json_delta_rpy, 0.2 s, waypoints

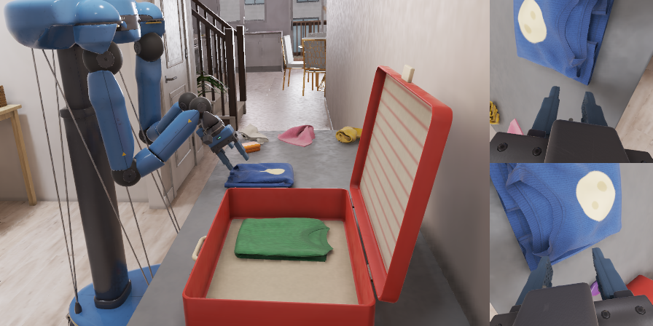R 445 -66 88, 52 0 -85, 85 0 52, 58. L 383 84 89, 59 0 -81, -81 0 -59, 34. Base. Camera 653 -1492 574, -12 94 -32, 99 11 -4

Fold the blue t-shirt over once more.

{"right": {"position": {"x": 41.4, "y": 10.9, "z": -1.7}, "rotation": {"roll": -0.1, "pitch": 3.5, "yaw": 0.0}}, "left": {"position": {"x": -0.1, "y": -0.1, "z": 0.0}}, "base": {"forward": 0.1, "left": 0.0, "turn_left": 0.0}}
